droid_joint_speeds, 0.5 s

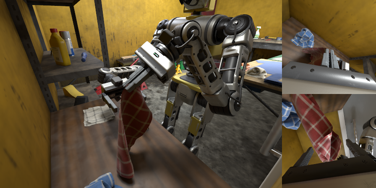R joints 43 -14 -14 56 76 -77 -77, 513 153 1028, -8 98 -19, -100 -8 0, 108. L joints 33 20 -8 120 23 -94 -137, 541 212 1120, 80 -15 -59, 15 -89 43, 4. Torso joints 484. Base. Camera 685 517 1269, -46 -76 -46, -85 52 -2

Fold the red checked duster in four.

[0.01, -0.02, -0.08, -0.03, 0.03, 0.07, 0.01, 0.30, 0.01, 0.00, 0.00, 0.00, 0.00, 0.00, 0.00, 0.96, -0.002, 0.000, 0.000, 0.000]
